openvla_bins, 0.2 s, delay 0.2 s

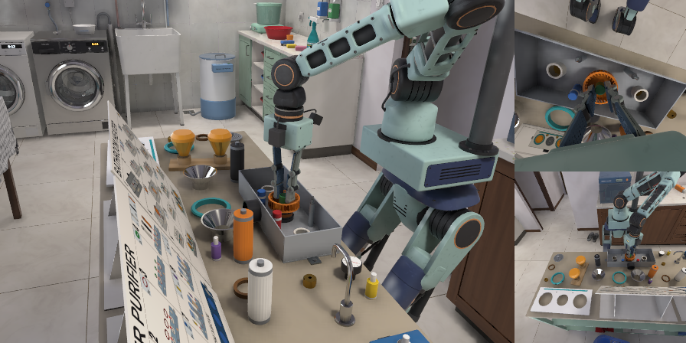R 65 47 1035, -2 91 41, 76 28 -58, 21. Base. Camera 1361, 2 -91 -41

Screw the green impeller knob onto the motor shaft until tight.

128 128 128 128 128 129 67 128 128 128
